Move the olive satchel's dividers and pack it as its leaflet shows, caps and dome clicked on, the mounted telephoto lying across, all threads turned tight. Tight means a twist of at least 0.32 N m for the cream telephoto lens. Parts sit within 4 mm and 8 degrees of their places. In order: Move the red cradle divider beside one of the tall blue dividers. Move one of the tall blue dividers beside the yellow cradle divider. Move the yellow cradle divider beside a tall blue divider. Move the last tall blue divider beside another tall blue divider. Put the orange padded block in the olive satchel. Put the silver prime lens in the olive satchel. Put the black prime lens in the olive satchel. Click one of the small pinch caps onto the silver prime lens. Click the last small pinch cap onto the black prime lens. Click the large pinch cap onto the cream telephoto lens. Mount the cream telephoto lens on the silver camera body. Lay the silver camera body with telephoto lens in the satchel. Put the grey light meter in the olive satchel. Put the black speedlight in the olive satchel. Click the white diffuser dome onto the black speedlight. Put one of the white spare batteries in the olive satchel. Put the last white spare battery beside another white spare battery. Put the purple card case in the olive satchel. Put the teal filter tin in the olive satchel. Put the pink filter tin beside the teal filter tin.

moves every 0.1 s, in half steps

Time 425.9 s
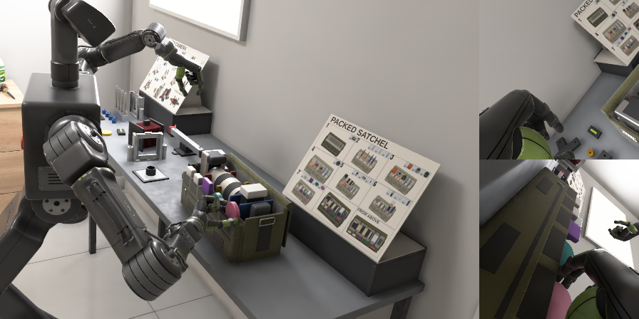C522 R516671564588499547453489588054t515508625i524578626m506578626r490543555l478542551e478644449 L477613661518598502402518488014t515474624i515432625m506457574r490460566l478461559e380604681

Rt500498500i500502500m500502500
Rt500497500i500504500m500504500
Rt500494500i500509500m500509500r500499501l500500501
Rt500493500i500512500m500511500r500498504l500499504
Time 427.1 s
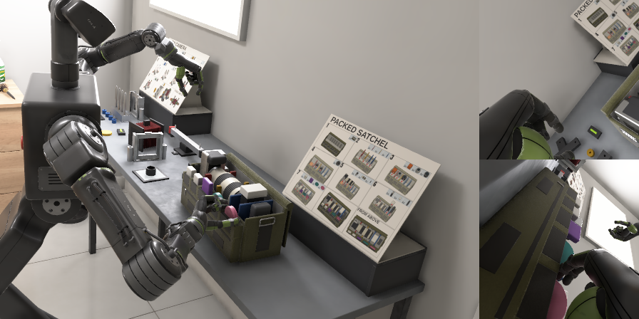C522 R516671564588499547453489588059t515509625i523584626m506584625r490540564l479539558e478644449 L477613661517598502402518488014t515474624i515432625m506457574r490460566l478461559e380604681

R498494498t501511499i500493499m500493499r500500497l501500497
R496482500t501504499i501496499m500497500r500500497e506490499
R498468500t501495499i501499500m500502501l500500498
R498454500r500501499l500501499
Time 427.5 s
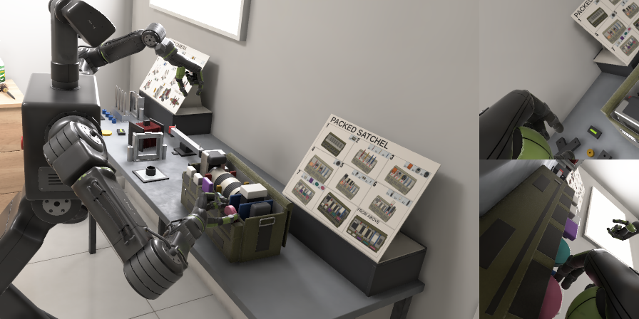C522 R516667564588499547453489588050t515513624i524579625m506579624r490540561l479539555e479642449 L477613661517598502402518488014t515474624i515432625m506457574r490460566l478461559e380604681

R498448498t500493500i500508501m500509501r500501504l500500505
R498444498t500494500i500509500m500509500
R498450498
R500470498r500500502
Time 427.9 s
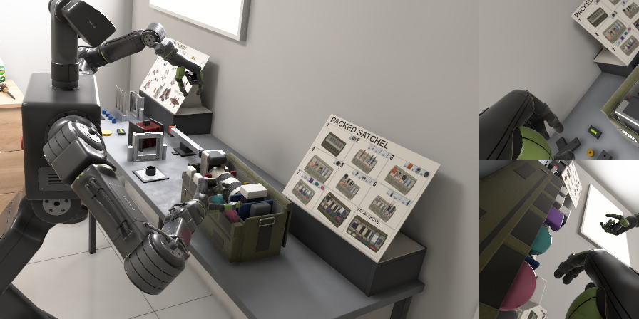C522 R516657564588499547453489588068t515505624i524588626m506588625r490541565l479539560e480637447 L477613661518598502402518488014t515474624i515432625m506457574r490460566l478461559e380604681

hold
hold
R498478498t500498500i500502500m500502500
R498454498t500495500i500505500m500505500
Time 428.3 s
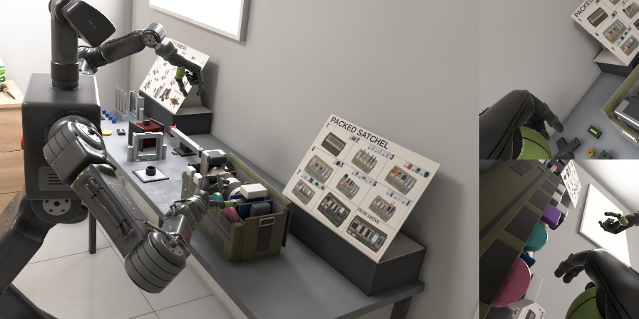C522 R516654564588499547453489588070t515504624i524590625m506590625r490541566l479539560e480636446 L477613661517598502402518488014t515474624i515432625m506457574r490460566l478461559e380604681

R498432498
R498420498e517450493
R498410498e518440496
R498412498
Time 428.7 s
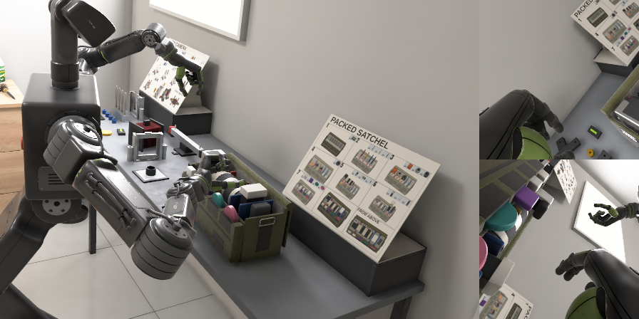C522 R516640564588499547453489588079t515500624i524594625m506594625r490541566l479539560e483626445 L477613661517598502402518488014t515474624i515432625m506457574r490460566l478461559e380604681

R498442498
hold
hold
hold
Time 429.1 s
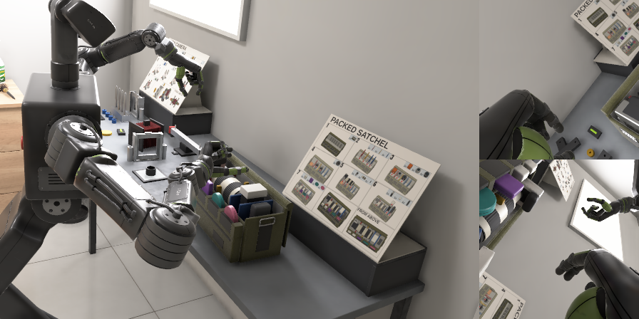C522 R516631564588499547453489588079t515500624i524594625m506594625r490541566l479539560e484622444 L477613661517598502402518488014t515474624i515432625m506457574r490460566l478461559e380604681

R498498498
hold
hold
hold
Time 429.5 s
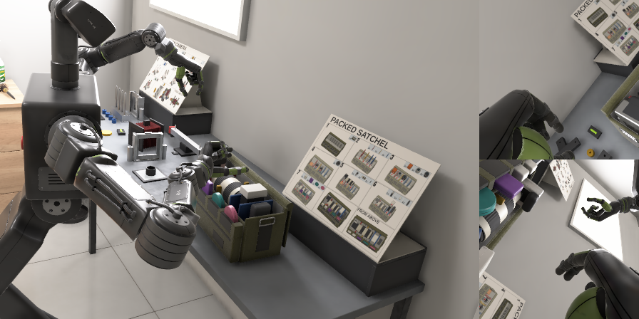C522 R516631564588499547453489588079t515500624i524594625m506594625r490541566l479539560e484622444 L477613661517598502402518488014t515474624i515432625m506457574r490460566l478461559e380604681

hold
hold
hold
hold
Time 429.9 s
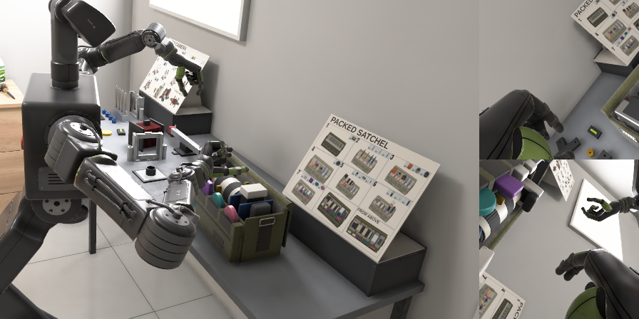C522 R516631564588499547453489588079t515500624i524594625m506594625r490541566l479539560e484622444 L477613661517598502402518488014t515474624i515432625m506457574r490460566l478461559e380604681

done
